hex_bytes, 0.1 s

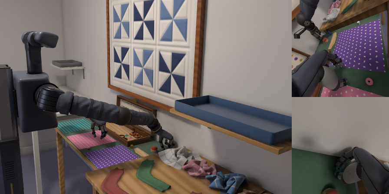R 131 690 1575, 1 100 0, 99 -1 14, 13, tips 16 33 124, 23 61 125, 6 61 125, -10 43 56, -22 42 51. L -283 628 1611, 0 100 0, -93 0 37, 34, tips 15 -22 124, 23 -71 126, 6 -72 125, -10 -41 66, -22 -39 60. Base. Camera 705, 0 23 97, 100 -1 0

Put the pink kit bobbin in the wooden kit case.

800800800800800800FF27ED7F580080080080080280D80D80080080080080080087D86783F7F780484EA41800800800800800800800800800800800800800800800800800800
